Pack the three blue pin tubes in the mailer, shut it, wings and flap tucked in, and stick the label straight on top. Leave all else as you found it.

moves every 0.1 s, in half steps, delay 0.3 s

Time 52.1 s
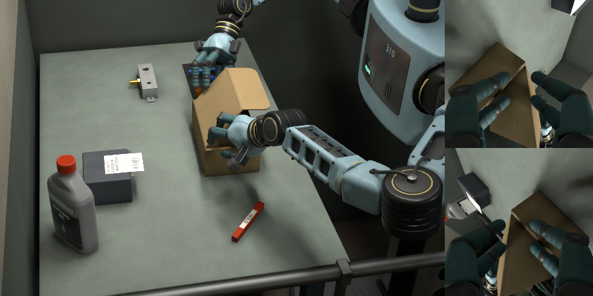C537 R496725607473561426562570535032t519475631i519523631m481525631r481473631e567681698 L505725553450561561430430513029t519524631i519479630m481478630r481526631e578683458

R500500500t500497500i500504500m500510501r500501500 L500502500m500495501r500498500
R497490505r500500499 L500504500
R495474513t500497500i500503500m500511501 L500506500
R500452527502502500500m500510501r500499500 Lm500494502r500497500
R508430537506508499500m500502500 L500506500r500496500
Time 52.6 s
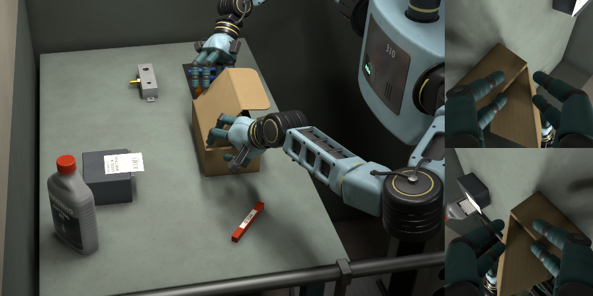C537 R496725607473561426563570535037t519473631i519527631m481526631r481473632e567681698 L505725553450561561430430513035t519526631i519474631m481475631r481528631e578683458

R522408532513516499500m500496500 Lm500493502r500495499
R531394517519526496500m500494499r500499500 Lr500494499
R535394483528536494500 Lm500492502r500493499
R532404448532542493500 Lm500491502
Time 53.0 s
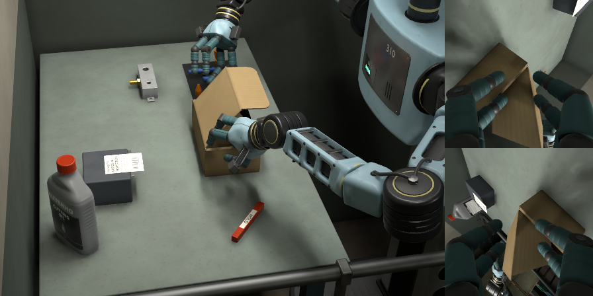C537 R496716612471563428564569535041t519471631i519529631m481535632r481472631e570682699 L505726553450561562430430512035t519526631i519474631m481476631r481529632e578683458

R532424413534546495500 Lr500492499
R535448393534546495500m500499500e353380423 Lm500490502
R541476384531544497500e355366389 Lr500491499
R547498386529542498500e374364360 Lr500491498
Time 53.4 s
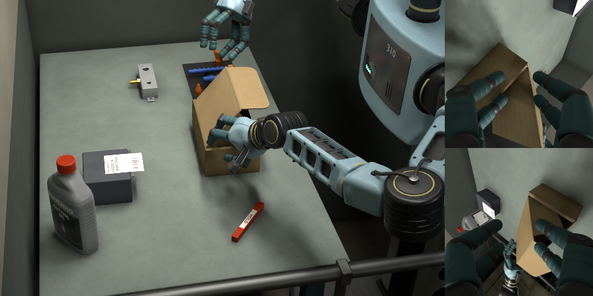C537 R502698608460576448574560531041t519471631i519529631m481530631r481471631e567679699 L505726553450561562430430512035t519526631i519474631m481476631r481529632e578684458

R555518394525536498500 Lm500490501r500491498
R561530405519528496500 Lm500489502r500490498
R551530428513520497500
R537524453509514498500 Lm500489502r500490498
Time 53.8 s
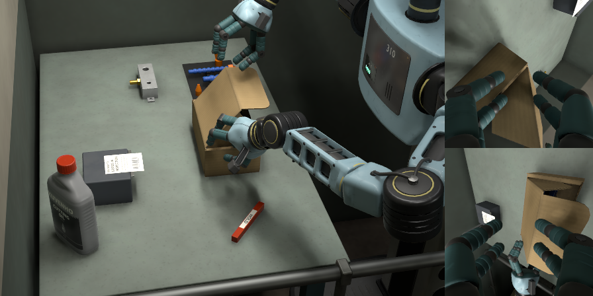C537 R507694591452584474581554523041t519471631i519529631m481529631r481471631e542656681 L505726553450561562429430512035t519526631i519474631m481476631r481528632e578683458

R522514476
Lm500488502
Lr500489498
hold
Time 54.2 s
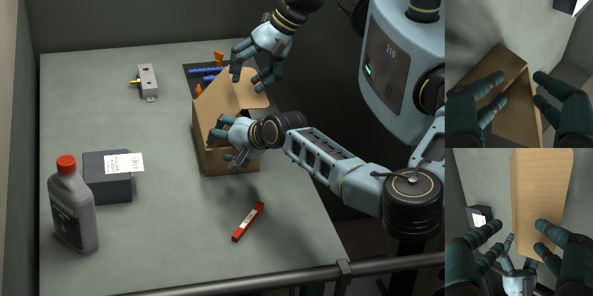C537 R517700577450586491585551515041t519471631i519529631m481529631r481471631e531644657 L505725553450561562430430512035t519526631i519474631m481475631r481528631e578683458

Lr500489497
Lm500487501r500489497
Lr500488497
R500500502
hold
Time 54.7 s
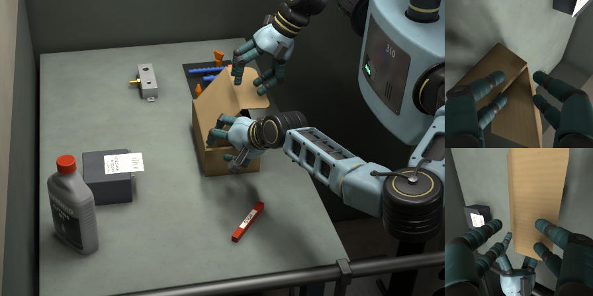C537 R517700576451586491585550515041t519471631i519529631m481529631r481471631e530644655 L505725553450561562430430512035t519526631i519474631m481475631r481527631e578683458

R500500502 Lm500487502
R500500502 Lr500488497
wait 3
R502512500
R500524500 Lm500486502
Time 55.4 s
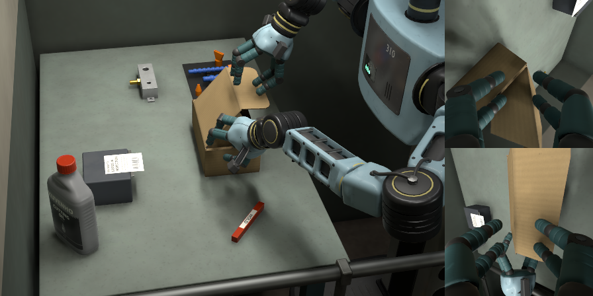C537 R517700576451586491585550515041t519471631i519529631m481529631r481471631e530644655 L505725553450561562430430512035t519526631i519474631m481475631r481527631e578683458

R498536500 Lr500488497
R494542501 Lr500488497
R490544500
R486544499
R486540499e492510492 Lm500485503
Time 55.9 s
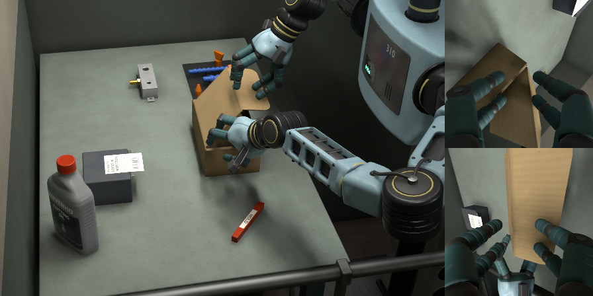C537 R517704576451586491585550515041t519471631i519529631m481529631r481471631e529645655 L505725553450561562430430512035t519526631i519474631m481475631r481525631e578683458

R488538497
R494536499 L500506500r500493498
R498536500 Lr500495499
R500534500 Lm500483502r500498500
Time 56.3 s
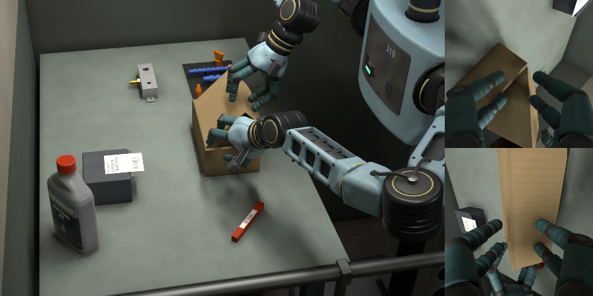C537 R515712576451587491585550515042t519471631i519529631m481529631r481471631e527648654 L505725553450561561430430512035t519526631i519474631m481475631r481522630e578683458

R502532500 Lr500504501
R503530503 Lr500508502
R505528503 Lm500482502r500508502
Rm500500501 Lr500506501
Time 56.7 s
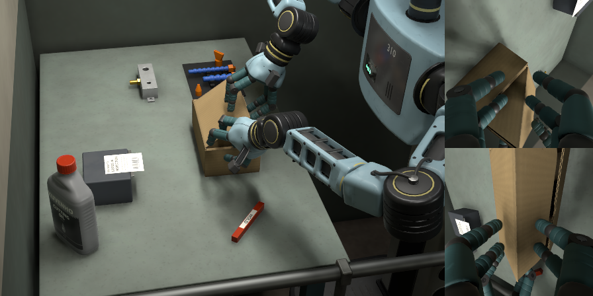C537 R514718576451587491585550515042t519471631i519529631m481529631r481471631e525650652 L505726553450561562430430512035t519526631i519474631m481476631r481517629e578683458

Lm500481501
R500504500
Lm500480501
hold
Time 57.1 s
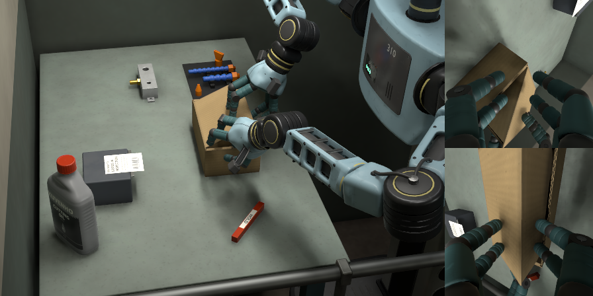C537 R515722576451587491585550515042t519471631i519529631m481529631r481471631e524652651 L505726553450561562430430512035t519526631i519474631m481476631r481524631e578683458

R498502502500500500500 L498504500t500496500i500505500m500494502r500495500
R498502502501500496500 L500496492t500496499i500506499m500502500r500495499
R500502500502500490500 L494484480496498501500t500493498i500511497m500510497r500489497
R502504500504500480500 L474474469487490501500t500490497i500516495m500517495r500485495
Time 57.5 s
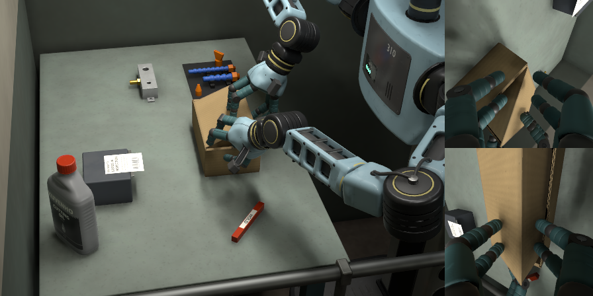C537 R516723576451587491585550515042t519471631i519529631m481529631r481471631e524652651 L505725553450561562430430512035t519526631i519474631m481475631r481526631e578683458

R506504501505500470500 L452474467477482501500
R509506504506500463500 L427490477469470503500t500493498m500511497r500490497e445472533
R509508504507500459500m500500499 L408508489463460508500t500506503i500490504m500491504r500509504
R507510504508500457500r500502500 L400520496465452519500i500488504m500488504
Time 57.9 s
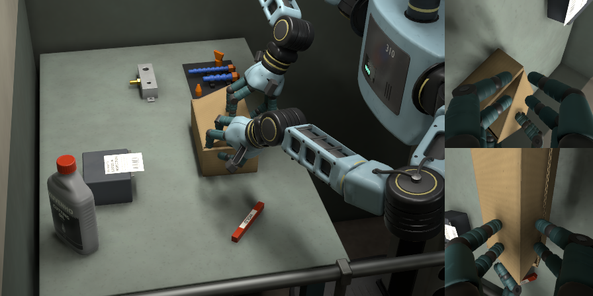C537 R515723576458591493589542516042t519471631i519529631m481529632r481470631e524652652 L502723549448564557429431513014t519517629i519486628m481486628r481514628e579682458

R506510501508500457500 L402520500471450528500
R506510501505500460500t500502500r500503500 L410520500479452538500
R506512501504500464500 L420518500486458542500t500501500
R506516501504500472500t500502500e492516490 L438516500492468537500
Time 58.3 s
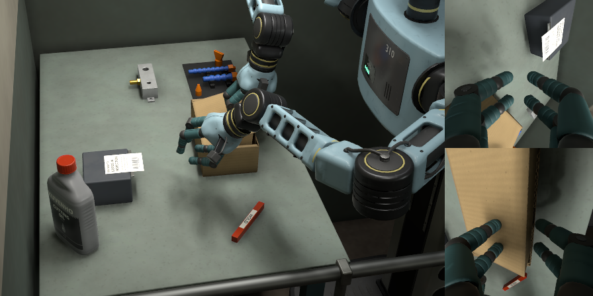C537 R517725576482598497597518517043t519470631i519529631m481529631r481469631e523656653 L485725546434569529430429511020t519519631i519483630m481483630r481517630e567679466

R504518501504500482500r500504499 L459510501496478528500
R504514501 L479504501
R504508501501500496500t500499500 L494502501
hold
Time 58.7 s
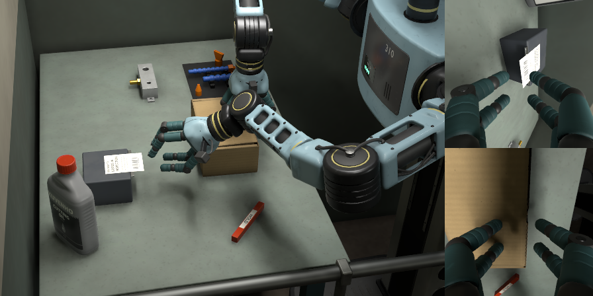C537 R518727577502600500598498517041t519471631i519529631m481529631r481470631e522659652 L471728545416554505446416502025t519521631i519480631m481480631r481521631e558685477

Rr500499500 L502500500500500502500
Rr500498501
hold
R502502500t500505500i500494500m500495500r500505500 L500500500500498500500t500499499r500498499
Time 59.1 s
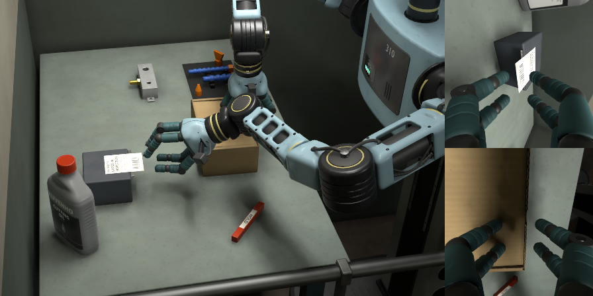C537 R518728577504600501598496517042t519471631i519529631m481529631r481473630e521660651 L469728545414550503450414501025t519521631i519480631m481479631r481521631e556688479

R500488502t500511500i500488500m500489500r500511500 L498502502500494500500t500495499i500505499m500505499r500493498
R496472509500494500500m500489500 L495506503500488500500t500499500i500499500m500499500r500499500
R475464537503478503500t500501500i500497500m500497500r500502500 L490512506500480500500t500497500i500505499m500505499r500495499e479508536
R455466570507462506500t500505499i500491498m500492498r500508498 L486516509500474500500t500497501i500503501m500503501r500498501e475510548
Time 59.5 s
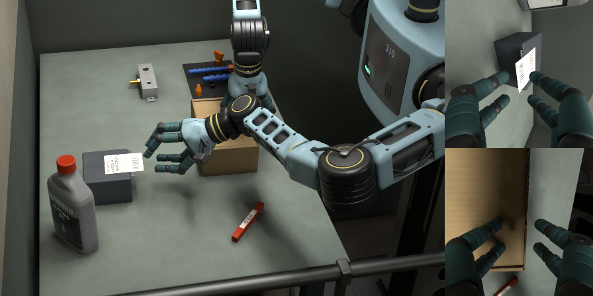C537 R518728577504600501598495517038t519472631i519527631m481527631r481474631e521660651 L469728545413550502450413501024t519521631i519480631m481480631r481520631e556688480

R438472593508450508500t500501500i500498499m500499500r500501500 L477516509500476500500e474508551
R429478603510444510500t500506499i500492498m500493498r500508498 L474512506500480500500t500499500i500500501m500500501r500501501e477498546
R427484604511444513500t500502501i500501501m500499501r500500501 L471506500t500496498i500505498m500505498r500494498e482488535
R432484599511446513500t500502500i500497500m500497500r500503500 L474502496t500494500i500505500m500505500r500495500e489484520
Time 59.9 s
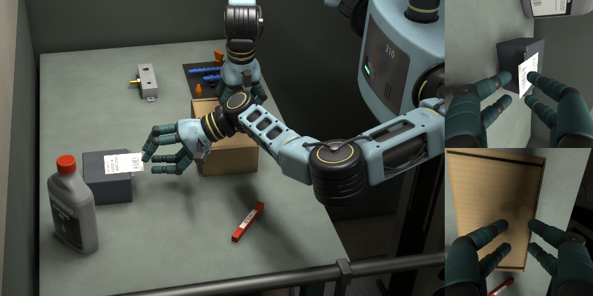C537 R512722584502600504595497532021t519480631i519517631m481518630r481482630e523659656 L467731546414550491450413494017t519517631i519483631m481483631r481516631e553689485

R447488580510456510500t500499501i500502501m500503501r500497501 L483500494t500496500
R463490555506468508500t500500501i500502501m500501501r500498501 Lt500497501i500503501m500503501r500497501
R481494530505482503500 L500498498t500495500i500504500m500504500r500496500
Li500505500m500505500r500495500
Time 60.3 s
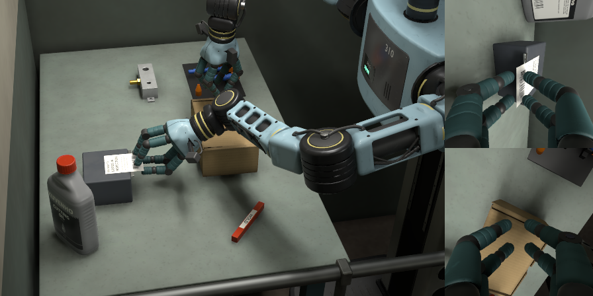C537 R499719603493599508578500562015t519484631i519514630m481515630r481485630e529660668 L461732546415550485451414491008t519512631i519487630m481487630r481512630e550688491

Rt500500499 Lt500495500i500505500m500505500r500495500
Lt500499500i500505500m500505500r500496500
Lt500498499i500503499m500503499r500497499
Lt500494497i500508496m500508496r500492496
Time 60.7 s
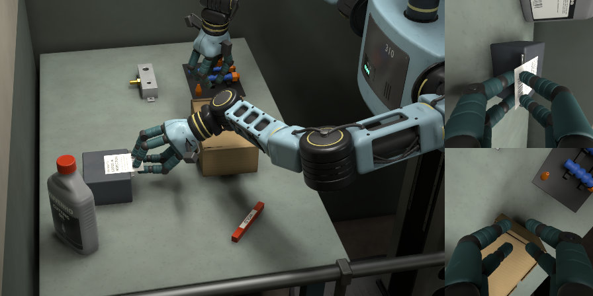C537 R495718609491599510571500570017t519483632i519516631m481517631r481483631e532661673 L461732546415550485451414491001t519508631i519491631m481491631r481508631e550687492

Lt500490495i500512493m500512493r500486492
R503500497 Lt500490495i500513493m500513493r500485492
L500502500r500486493
R503498497
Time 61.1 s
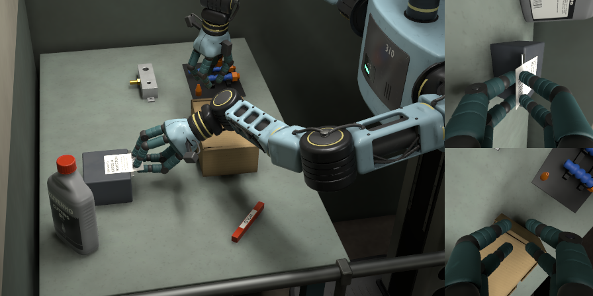C537 R495718609491599510571500570017t519483631i519516631m481517631r481483631e532661673 L461732546415550485451413491000t519507631i519493631m481493631r481507631e550687492

hold
hold
hold
R499500496500492502500 L506490499
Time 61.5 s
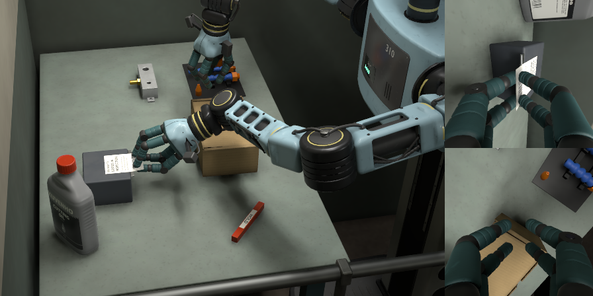C537 R496718608490599510571500570017t519483631i519516631m481517631r481483631e532661673 L460732546415550485451413491000t519506630i519494630m481494630r481506631e549687492

R494500492500482502500 L512476501
R487498485500464500500 L519462504
R484494480500450500500 L528450511
R481494475500440500500 L541444520500500498500i500510495m500510495
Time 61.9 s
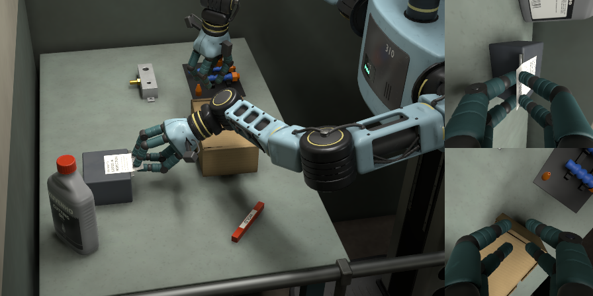C537 R495718608490599510569500572017t519483631i519516631m481517631r481483631e532661672 L460731546415550485451413491000t519506630i519494630m481494630r481506631e550687492

R477496474500436500500e489496483 L550448532501500496500
R473498475500434500500 L567450550500500492500
R475498476500434502500 L582452564500500490500
R477496476500434502500 L592456572500500490500e484474535
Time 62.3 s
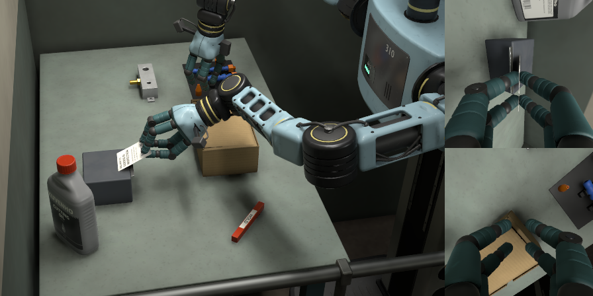C537 R492718604488599506544500590017t519483631i519517631m481517631r481483631e530662671 L466723548415551486450414491000t519506630i519495630m481494630r481506630e550684490

R479496477500438502500 L597464578502500490500
R482498480500450500500 L599476578503500488500
R487498485498466500500 L599488578503500488500e484482562
R494498490498482502500 L597498578503500488500e485472564
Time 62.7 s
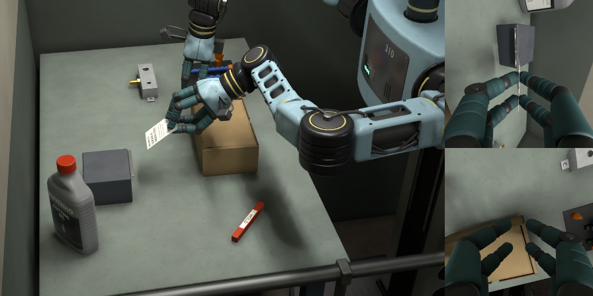C537 R486718600486599501504500600017t519483631i519517631m481517631r481483631e529662668 L480715560418555486445417491000t519506630i519494630m481494630r481506630e548679493

R501498496500492502500 L594506575501500488500e488460569
L576508561500500490500e493466558
L552506541
L529504519501498496500
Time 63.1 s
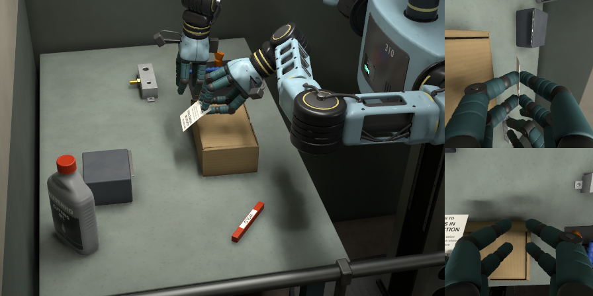C537 R484717597487599497484501599017t519483631i519517631m481517631r481483631e527662666 L497713574422561487440421490000t519506630i519494630m481494630r481506630e545676503

L513502507
hold
hold
hold
